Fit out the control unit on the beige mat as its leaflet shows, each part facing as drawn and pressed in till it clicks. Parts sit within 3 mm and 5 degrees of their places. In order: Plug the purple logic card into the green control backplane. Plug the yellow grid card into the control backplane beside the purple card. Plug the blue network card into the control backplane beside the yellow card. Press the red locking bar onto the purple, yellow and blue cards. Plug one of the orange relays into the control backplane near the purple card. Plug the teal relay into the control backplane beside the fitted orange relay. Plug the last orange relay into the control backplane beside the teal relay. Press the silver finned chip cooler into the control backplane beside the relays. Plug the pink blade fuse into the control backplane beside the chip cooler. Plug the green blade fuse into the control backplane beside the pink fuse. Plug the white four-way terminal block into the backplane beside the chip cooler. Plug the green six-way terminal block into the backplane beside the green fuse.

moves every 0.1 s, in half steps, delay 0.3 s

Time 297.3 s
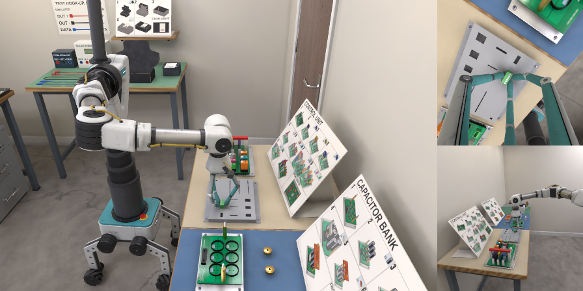C531 R500697475500600500400500504016t500477700i510506699m492504700e413611454

Ri496498500
Rt500503499i496498498m505497498
Rt500510497i489494494m514492494
Rt500516495i482490491m521488490
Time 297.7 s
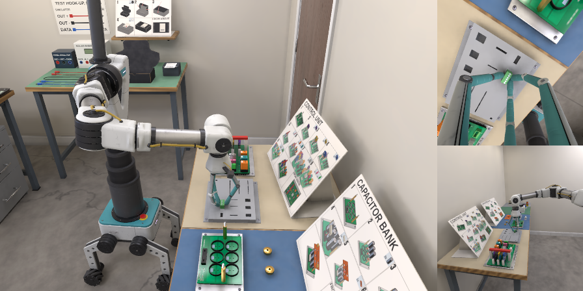C531 R500697475500600500400500504011t500477700i506503700m495503700e413611454

Rt500517495i480489490m522488489
hold
hold
R498472501
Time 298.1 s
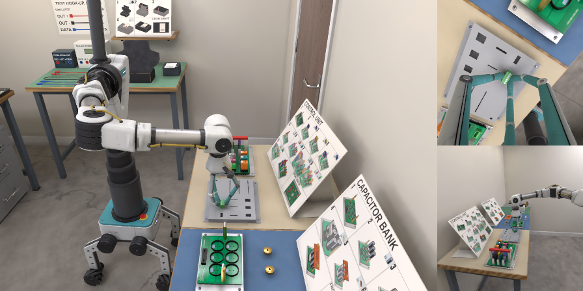C531 R500697475500600500400500504008t500479699i505502699m497502700e413611454

R498450504500496500500
R499446506500480500500
R498464510500458500500
R499478514500442500500
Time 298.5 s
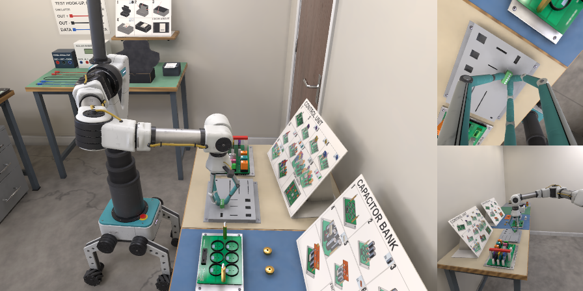C531 R500695475500600500400500504007t500480699i505502699m497502700e413610454

R499484521500432500500
R498486530499428498500
R499488537499426498500
R500490544499426498500e515492506
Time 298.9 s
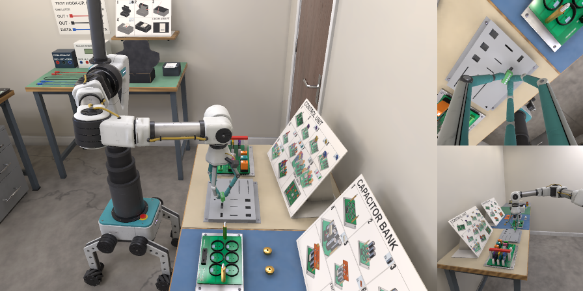C531 R500689477500600500403500474007t500480699i505502699m497502700e413609454

R502490550499428498500
R501490556499428498500
R501492558499428498500
R501492561499426498500
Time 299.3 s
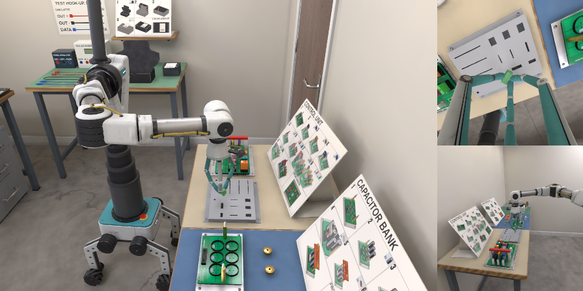C531 R500687484501600500423501436007t500480699i505502699m497502700e415608455

R502494566497426500500
R501494568498426501500
R501496571498428501500
R502498573500428500500e530496515
